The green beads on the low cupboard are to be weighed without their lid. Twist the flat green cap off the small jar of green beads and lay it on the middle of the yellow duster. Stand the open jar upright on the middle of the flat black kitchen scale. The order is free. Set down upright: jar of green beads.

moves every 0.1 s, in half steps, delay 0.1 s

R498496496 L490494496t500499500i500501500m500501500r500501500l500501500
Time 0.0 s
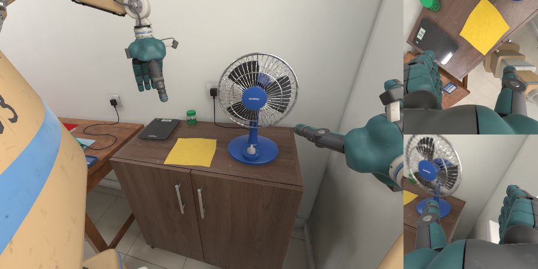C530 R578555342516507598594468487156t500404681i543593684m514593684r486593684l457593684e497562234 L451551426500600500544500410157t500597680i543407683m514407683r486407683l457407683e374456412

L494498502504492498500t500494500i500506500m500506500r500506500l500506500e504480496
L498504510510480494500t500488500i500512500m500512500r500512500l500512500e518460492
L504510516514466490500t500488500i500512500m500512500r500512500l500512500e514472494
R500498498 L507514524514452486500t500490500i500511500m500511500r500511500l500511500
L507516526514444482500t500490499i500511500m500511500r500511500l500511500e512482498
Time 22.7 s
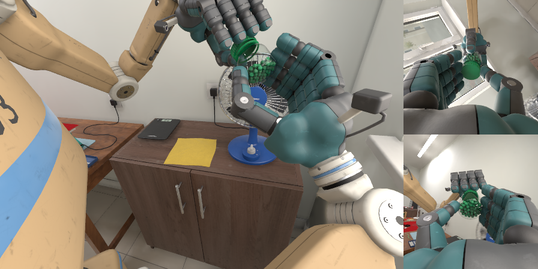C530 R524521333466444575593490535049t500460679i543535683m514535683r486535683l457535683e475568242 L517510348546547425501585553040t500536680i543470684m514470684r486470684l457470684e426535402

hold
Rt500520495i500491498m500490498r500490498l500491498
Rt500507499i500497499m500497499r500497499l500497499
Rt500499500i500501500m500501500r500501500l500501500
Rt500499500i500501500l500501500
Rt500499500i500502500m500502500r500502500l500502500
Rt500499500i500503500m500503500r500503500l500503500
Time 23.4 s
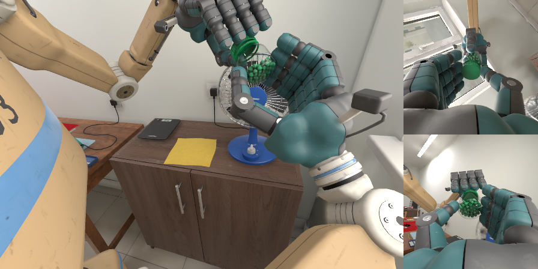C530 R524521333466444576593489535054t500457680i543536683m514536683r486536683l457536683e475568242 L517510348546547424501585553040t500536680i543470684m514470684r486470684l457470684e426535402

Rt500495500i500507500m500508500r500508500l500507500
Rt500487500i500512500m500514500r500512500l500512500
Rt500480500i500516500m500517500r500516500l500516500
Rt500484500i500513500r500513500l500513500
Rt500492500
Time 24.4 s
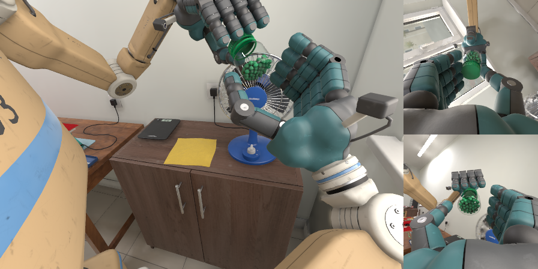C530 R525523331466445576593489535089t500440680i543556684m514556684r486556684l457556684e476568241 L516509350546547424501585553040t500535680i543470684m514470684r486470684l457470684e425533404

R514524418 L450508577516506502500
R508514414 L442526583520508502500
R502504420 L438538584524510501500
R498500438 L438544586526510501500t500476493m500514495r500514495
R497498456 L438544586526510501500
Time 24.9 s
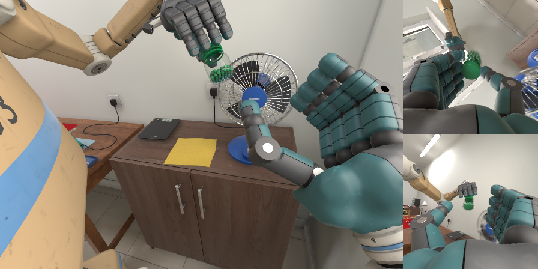C530 R528528311466445576593489534090t500440680i543556683m514556683r486556683l457556683e478569223 L501515372541560431505574567040t500535680i543470684m514470684r486470684l457470684e404515416

R497498478 L438544586526510501500
L438546586526510501500
L438546584526510503500
R500496496 L438546582524510503500
L440548579524510503500
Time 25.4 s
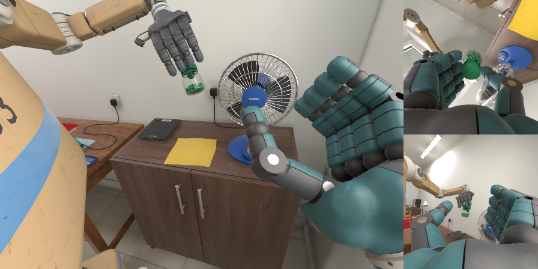C530 R528528307466445576593489534090t500440680i543556683m514556683r486556683l457556683e477569218 L485528397534575443512557582040t500536680i543470683m514470683r486470683l457470683e384497418

L440552579524510503500
L440552579522508505500
L440554579522508505500
L442556579522508505500
L442558577520508506500
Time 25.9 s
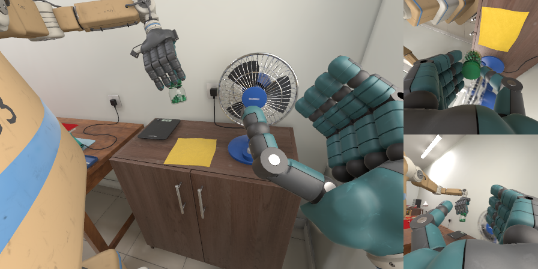C530 R528528307466445576593489535090t500440680i543556683m514556683r486556683l457556683e478569218 L469544420527586457518540590040t500536680i543470683m514470683r486470683l457470683e375488416

L442558575520508506500
L444562575520508506500
L446562575518508508500
L446564575518508508500
L448564573518508508500
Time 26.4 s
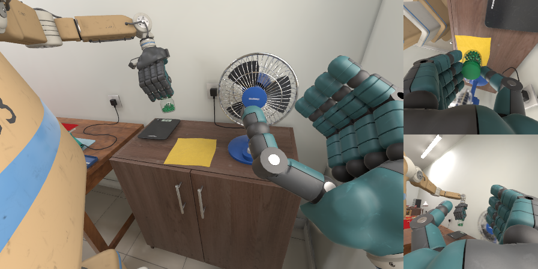C530 R528528307466445576593489535090t500440680i543556683m514556683r486556683l457556683e478569218 L453561442520593469524526594040t500536680i543470683m514470683r486470683l457470683e372493415

L446564573518508508500
L446564573518508508500
L448564573518508508500
L454560567516506506500
L459552557514504506500
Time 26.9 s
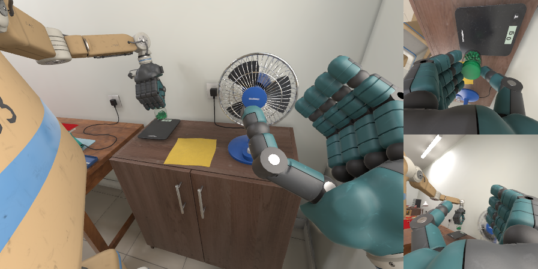C530 R528528307466445576593489535090t500440680i543556683m514556683r486556683l457556683e478569218 L438580463512598481531514594040t500536680i543470683m514470683r486470683l457470683e375505413

L469538543512504504500
L479524527510504504500
L490510510
hold
hold
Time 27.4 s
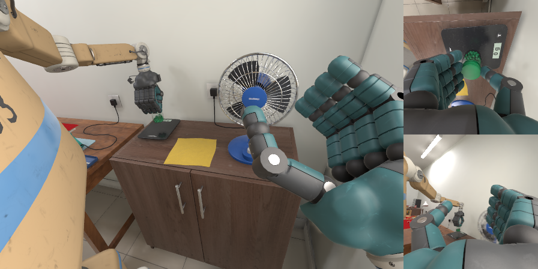C530 R528528307466444576593489535090t500440680i543556683m514556683r486556683l457556683e478569218 L432588472509599488534509594040t500536680i543470683m514470683r486470683l457470683e379511413

L500496496502498500500
hold
hold
hold
hold
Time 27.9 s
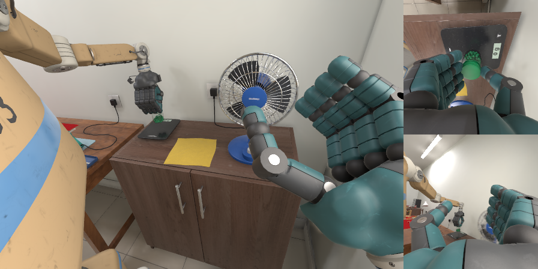C530 R528528307466444576593489535090t500440680i543556683m514556683r486556683l457556683e478569218 L432588472509599488533508594040t500536680i543470683m514470683r486470683l457470683e378511413

L498492496
hold
hold
L500494496
hold
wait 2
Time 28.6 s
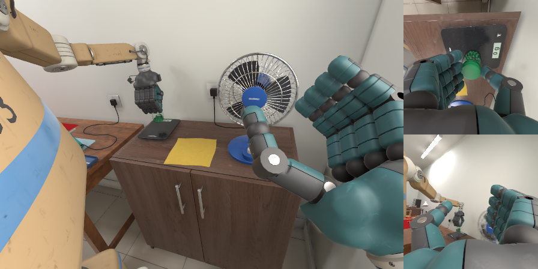C530 R528528307466444576593489535090t500440680i543556683m514556683r486556683l457556683e478569218 L432588472509599488533508594040t500536680i543470683m514470683r486470683l457470683e378510413

L492512492
L486528488
L486536488
L490534490
L494530494
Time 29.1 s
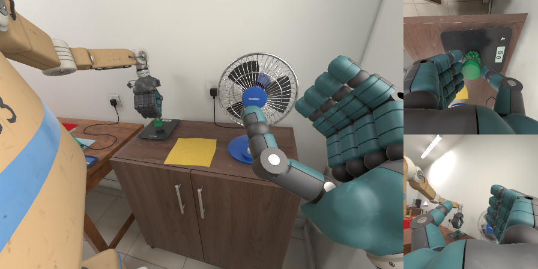C530 R528528307466444576593489535090t500440680i543556683m514556683r486556683l457556683e478569218 L430595470509599488533508594040t500536680i543470683m514470683r486470683l457470683e377513411

L498524496
L500520496
L500524496502496500500
L500524496500476500500t500473491m500511497r500511497
L500524494498454500500
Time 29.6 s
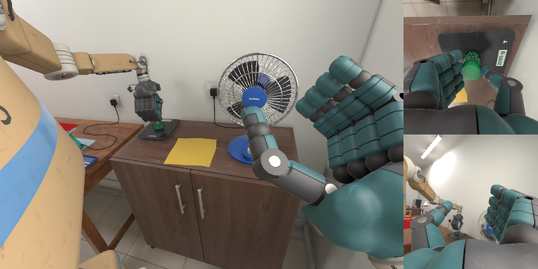C530 R528528306466444576593489535090t500440680i543556683m514556683r486556683l457556683e478569218 L430599470509599490530507595040t500535680i543470683m514470683r486470683l457470683e379517410

L498524494498430498500
L498522492500414498500
L500522490500408498500
L500522490498406498500
L502522490498406498500
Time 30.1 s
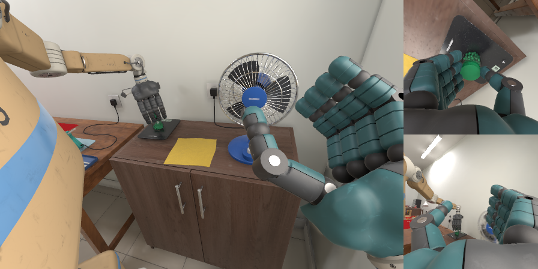C530 R528528306466444576593489535090t500440680i543556683m514556683r486556683l457556683e478569219 L429599470514599499460507592039t500535679i543470683m514470683r486469683l457470683e372514409

L502522490498406500500
L502522492498408498500
L500522492498406498500
L498522492498408498500
L498522494498414500500
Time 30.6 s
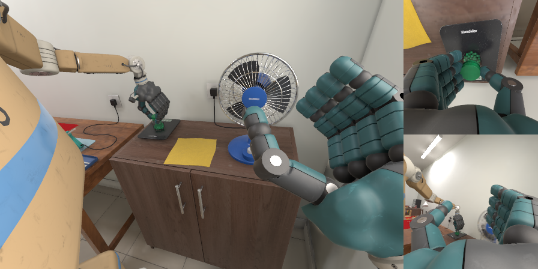C530 R528528306466444576593489535090t500440680i543556683m514556683r486556683l457556683e478569219 L430599470511599510404507529039t500535679i543469683m514469683r486469683l457470683e367512407

L498522494498430500500
L496520494498450498500
L496506494498474498500
L496490496498490500500
L496474496
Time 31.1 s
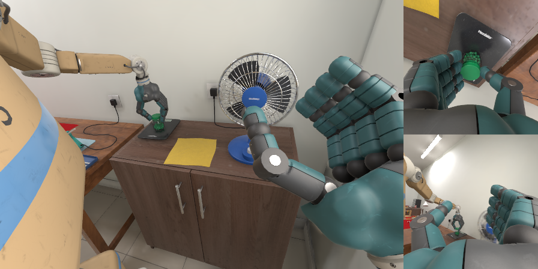C530 R528528307466444576593489535090t500440680i543556683m514556683r486556683l457556683e478569219 L431598470505599514402508483040t500534679i543469683m514469683r486469683l457469683e367513407

L496456494
L498448492
L498454492
L498472496
hold
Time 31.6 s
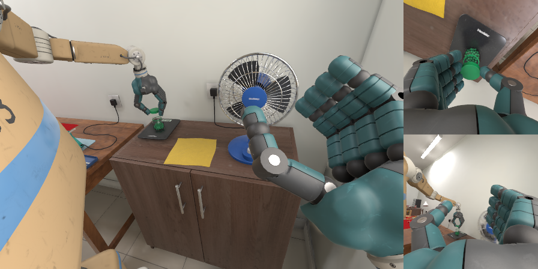C530 R528528307466444576593489535090t500440680i543556683m514556683r486556683l457556683e478569218 L430589469505599514402508482040t500534679i543469684m514469684r486469684l457469684e365503409

hold
hold
hold
hold
R498498496 L514492480498502500500
